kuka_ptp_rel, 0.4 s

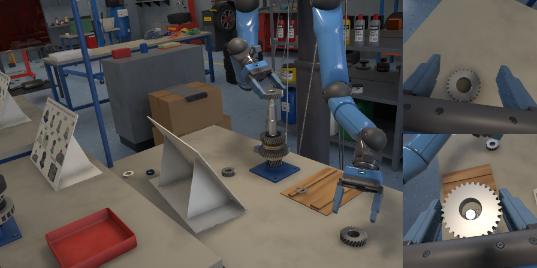R joints -41 16 118 35 -95 148, 378 213 325, 1 77 -64, 100 -2 0, 84. L joints 53 19 70 34 -50 132, 522 645 91, 72 25 -64, 32 -95 0, 85. Torso joints 707. Base. Camera 1289 1119 695, -51 -78 -37, -81 58 -11

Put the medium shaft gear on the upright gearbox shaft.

R: PTP_REL {A1 -0.02, A2 -1.35, A3 0.06, A4 -0.06, A5 1.08, A6 -0.72}
R: GRIP(71.0)
L: PTP_REL {A1 -0.02, A2 -0.02, A3 0.05, A4 -0.03, A5 -0.01, A6 0.04}
